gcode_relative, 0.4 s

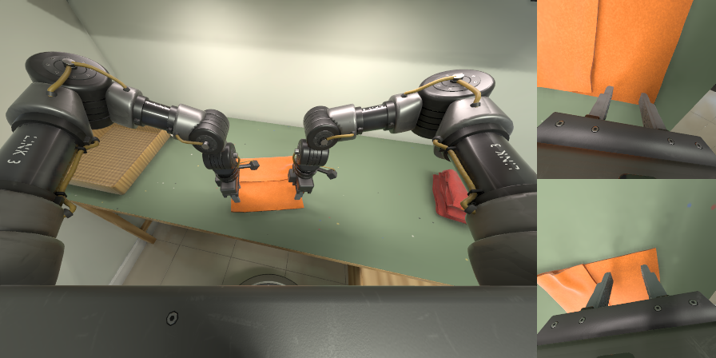R 474 -103 821, 5 7 -100, -100 -6 -5, 50. L 461 115 820, 4 -7 -100, -100 -6 -4, 46. Base. Head 0 54. Camera 122 0 1383, 58 0 -81, 0 -100 0

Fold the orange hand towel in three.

T1 G91 G1 X-34.0 Y-3.9 Z-10.9 A0.0 B0.3 C0.0 S45.8
T2 G91 G1 X-35.8 Y1.2 Z-11.1
